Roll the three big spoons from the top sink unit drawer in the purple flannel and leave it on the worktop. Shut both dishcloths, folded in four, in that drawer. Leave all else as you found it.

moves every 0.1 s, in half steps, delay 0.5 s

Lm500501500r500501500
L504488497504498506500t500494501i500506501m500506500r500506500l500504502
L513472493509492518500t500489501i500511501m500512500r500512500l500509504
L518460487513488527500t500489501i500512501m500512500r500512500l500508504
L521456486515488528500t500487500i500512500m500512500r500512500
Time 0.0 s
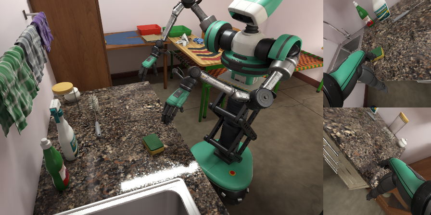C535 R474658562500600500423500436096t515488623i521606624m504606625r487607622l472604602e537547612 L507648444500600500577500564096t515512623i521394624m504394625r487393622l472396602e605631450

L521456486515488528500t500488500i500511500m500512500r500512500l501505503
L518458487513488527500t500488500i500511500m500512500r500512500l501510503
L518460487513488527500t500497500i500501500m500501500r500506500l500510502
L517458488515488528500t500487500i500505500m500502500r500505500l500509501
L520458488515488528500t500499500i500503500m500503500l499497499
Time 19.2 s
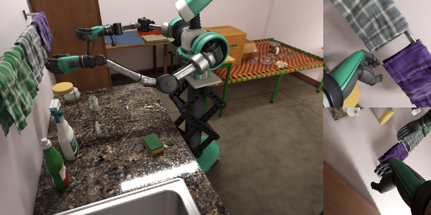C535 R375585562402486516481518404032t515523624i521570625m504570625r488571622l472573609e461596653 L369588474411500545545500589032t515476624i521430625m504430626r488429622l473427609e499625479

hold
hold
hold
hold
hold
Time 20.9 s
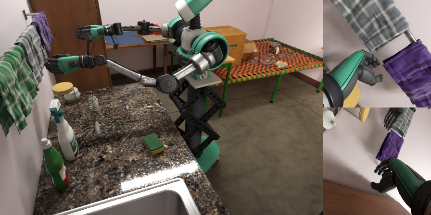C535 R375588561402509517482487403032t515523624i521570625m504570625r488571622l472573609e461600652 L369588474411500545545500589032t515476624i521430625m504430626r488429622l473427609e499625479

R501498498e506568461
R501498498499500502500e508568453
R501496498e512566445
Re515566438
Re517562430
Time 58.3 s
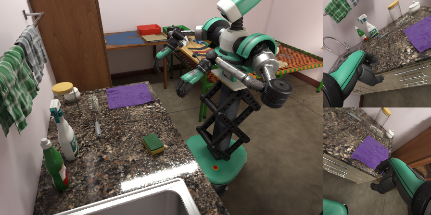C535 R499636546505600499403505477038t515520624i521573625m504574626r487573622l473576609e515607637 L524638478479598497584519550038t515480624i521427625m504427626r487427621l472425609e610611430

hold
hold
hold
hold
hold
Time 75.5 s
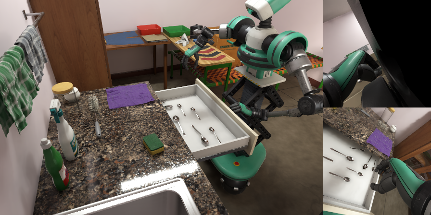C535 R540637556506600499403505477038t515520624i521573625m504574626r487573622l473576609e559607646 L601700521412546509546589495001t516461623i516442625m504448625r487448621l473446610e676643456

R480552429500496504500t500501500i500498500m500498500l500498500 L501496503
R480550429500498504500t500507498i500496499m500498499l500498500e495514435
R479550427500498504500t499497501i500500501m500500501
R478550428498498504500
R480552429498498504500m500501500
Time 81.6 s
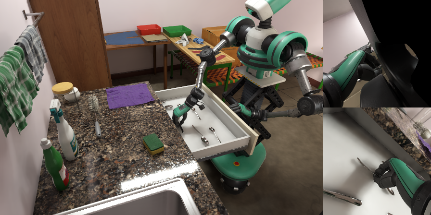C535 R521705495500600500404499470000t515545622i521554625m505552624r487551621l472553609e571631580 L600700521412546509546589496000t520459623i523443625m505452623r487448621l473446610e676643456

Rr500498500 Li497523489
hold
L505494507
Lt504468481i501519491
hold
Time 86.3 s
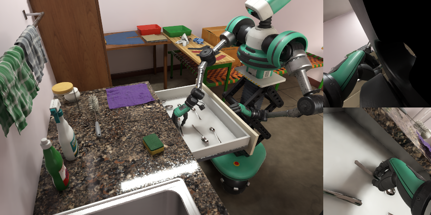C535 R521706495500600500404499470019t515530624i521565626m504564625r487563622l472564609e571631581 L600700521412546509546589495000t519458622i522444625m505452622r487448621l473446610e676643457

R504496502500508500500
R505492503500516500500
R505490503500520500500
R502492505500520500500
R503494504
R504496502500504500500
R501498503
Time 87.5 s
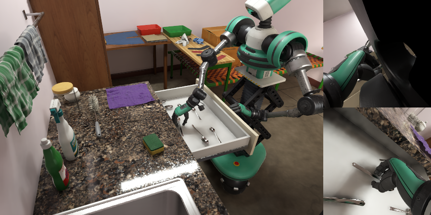C535 R522704495500600500401500484024t515527624i521566625m504566625r487567622l472569609e573630578 L600700521412546509546589495000t519458622i522444625m505452622r487448621l473446610e676643457

Rt500503500i500495500m500495500r500494500l500494500
Rt500503500i500495500m500495500r500494500l500494500
Rt500504500i500495500m500495500r500495500l500494500
Rt500504500i500495500m500495500r500494500l501494500
Rt500504500i500494500m500495500
Rt500501500i500498500m500500499r500498500l501496500
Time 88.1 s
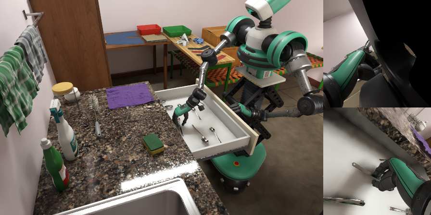C535 R522704495500600500401500485014t515532624i521561625m504561625r487560622l472562609e573630577 L600700521412546509546589495000t519458622i522444625m505452622r487448621l473446610e676643457

Rt500506498i500498498m500500499r501498499
Rt501508497i500498498r501497499
Rt501509497i500496498m500498499r500498499
Rm500498500r500498499l500499500
Ri499495499
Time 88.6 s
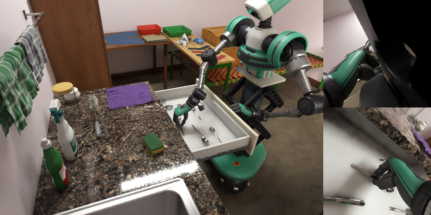C535 R522704495500600500401500485004t515535625i521554626m504554626r487553622l472553610e573630577 L600700521412546509546589495000t519458622i522444625m505452622r487448621l473446610e676643457

Rm500498500
hold
R501498503
R501492503
R501486503
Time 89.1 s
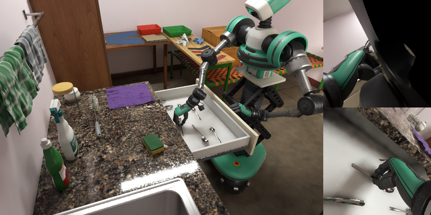C535 R522704495500600500401500485002t515537624i521554625m504554625r487552622l473551610e573630577 L600700521412546509546589495000t519458622i522444625m505452622r487448621l473446610e676643457

R502482501t500505499
R502480501i500497499l500503500
R502480501
R501484503m500499500
R501490503t500503499i500496499
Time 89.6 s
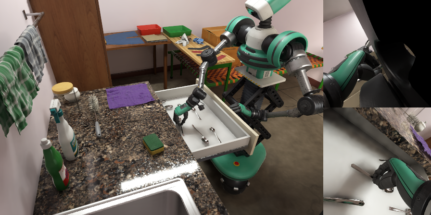C535 R522704495500600500401500485000t516539623i521553625m504553625r487551622l473550610e573630578 L600700521412546509546589495000t519458622i522444625m505452622r487448621l473446610e676643457

hold
hold
Rt500504499 L501498503500500500500
hold
hold
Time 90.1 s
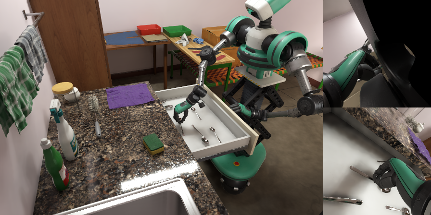C535 R522699495500600500401500485000t516541623i521552625m504551625r487550621l473553610e571629579 L600700521412546509546589495000t519458622i522444625m505453622r487448621l473446610e676643457

Rm500499500
hold
Ri500497499
Rt500495502i500508502m500496495r500498499
Rt499477504i499526504m501489481r502489488l503494496
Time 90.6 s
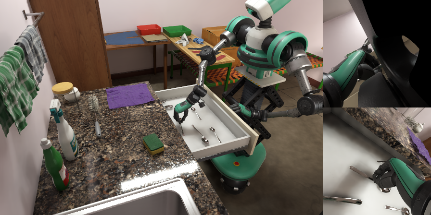C535 R522699496500600500401500485000t515541623i521552626m504551625r487550621l473553610e571629579 L600701521412546508546589496000t519457622i522444625m505453622r487448621l473446610e676644457

Rt499462503i497541501m502489463r503483467l509484481
Rt501459500i495544497m502496460r503490453l508483462
Rt501469497i495529495m501504470r501502460l503493457
Rt501479496i497518495r499507478l499502471
Rm500502495r499504492l499503488
Rm500501498
Rl500500498
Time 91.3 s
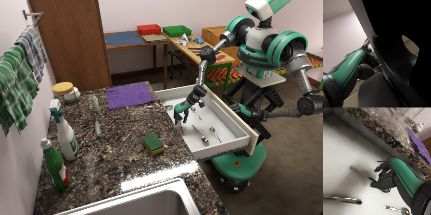C535 R522699495500600500401500485029t514515627i520582629m506538597r491535599l479541599e571629579 L600701521412546509546589496000t519457622i522444625m505453622r487448621l473446610e676644457

hold
hold
Rt499507501i499490502l500500499
Rt499513501i499485501
Rt500515500i500483496
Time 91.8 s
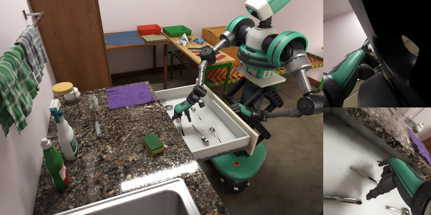C535 R522699495500600500401500485071t516488623i516605624m506544575r490540567l479538562e571629579 L600701521412546509546589496000t519457622i522444625m505453622r487448621l473446610e676644457

Rt500513496i500487491
Rt500511489i501488483
Rt501512484i501489487
Rt501509486i501490492
Rt501511492i501490498
Rt501511497i501495500
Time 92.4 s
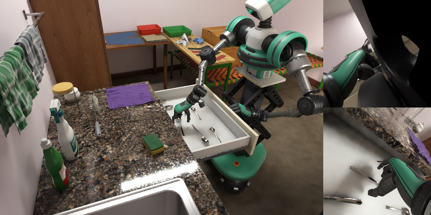C535 R522699495500600500401500485049t515502624i515588623m506544574r490540566l479539560e571629579 L600701521412546509546589496000t519457622i522444625m505453622r487448621l473446610e676644457

Rt501510499i501495500
Rt500503500i500499500
Rt499498499i500497498m500500498r500501498l500501498
Ri500497500m499500500r500501500l500501500
Rt500502500m500500501
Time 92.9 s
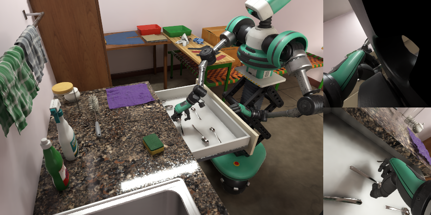C535 R522699495500600500401500485024t516518607i517571608m506544574r490540566l479539560e571629579 L600701521412546509546589496000t519457622i522444625m505453622r487448621l473446610e676644457

Rt501504500m500500501r500500501l500500501
hold
Rt501500500i500499500
Rt500501499i500496498m500500498r500500499l501500499
Rt500501500i500499500m500499500r500499500l501500500
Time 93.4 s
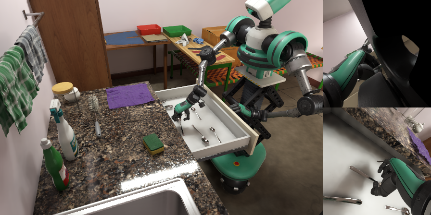C535 R522699495500600500401500485018t516523606i517567607m506544573r490541565l479539559e571629579 L600701521412546509546589496000t519457622i522444625m505453622r487448621l473446610e676644457

Ri500499500m500499500
Rt500503499i500498499m500500498r500500498l500500498
Rt500501500i500501500m500501500r500501500l500499500
Rm500501501
R501500503r500500501l500500501
R503506508
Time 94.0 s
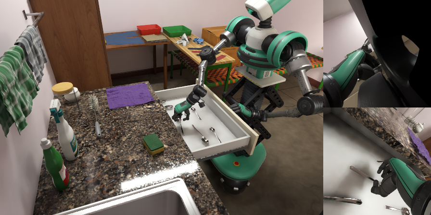C535 R522699495500600500401500485011t517527606i518564607m506543573r490540566l479539560e571629579 L600701521412546509546589496000t519457622i522444625m505453622r487448621l473446610e676644457

R503510513500502500500
R503512517
R504514515
R503516513
R501518507500502500500
R501518503
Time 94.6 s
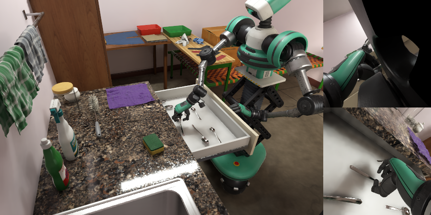C535 R522700496500600500401500485011t517528606i518565608m506544574r490540566l479539560e571629580 L600701521412546509546589496000t519457622i522444625m505453622r487448621l473446610e676644457

R500518500
R500518500
R502516501
R502508501
hold
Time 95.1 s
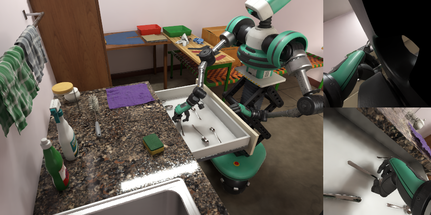C535 R523704499500600500401500486011t517528606i518565608m506544574r490540566l479539560e570632582 L600701521412546509546589496000t519457622i522444625m505453622r487448621l473446610e676644457

hold
hold
Rt500505500i500495500
hold
hold
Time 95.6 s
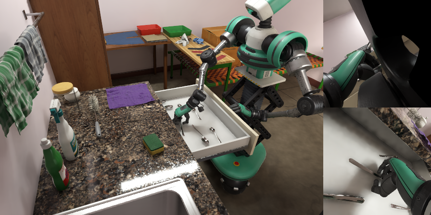C535 R523708499500600500401500486011t517528606i518565608m506544574r490540566l479539560e573633580 L600701521412546509546589496000t519457622i522444625m505453622r487448621l473446610e676644457

Ri501495500
Ri501495500
Rt501501500i501495500
Rt500503500i500495500
Rt500503500i500495500
Rt500504500i500495499
Rt500499500i500499499
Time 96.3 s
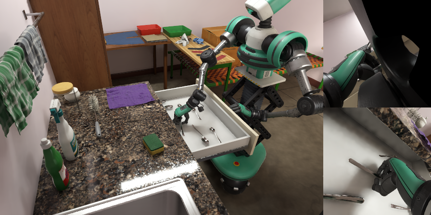C535 R523708499500600500401500486003t517533606i518559608m506544574r490540566l479539560e573633580 L600701521412546509546589496000t519457622i522444625m505453622r487448621l473446610e676644457

Rt501501499i501498498m500500499r500500499l500500499
Rt501503497i501496497m500500497r500500497l501500497
hold
Rt500504498m500500497r500500497
Rt500503499i500497499m500500497r500500497l501500498
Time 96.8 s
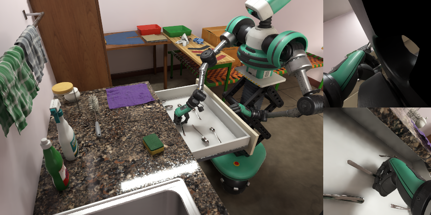C535 R523708499500600500401500486000t517536607i519554608m506544574r490540566l479539560e573633580 L600701521412546509546589496000t519457622i522444625m505453622r487448621l473446610e676644457

Rm500500497l500500498
Rm500500497r500500497l500500498
Rt500503500m500500497r500501498l500501498
hold
R500502500
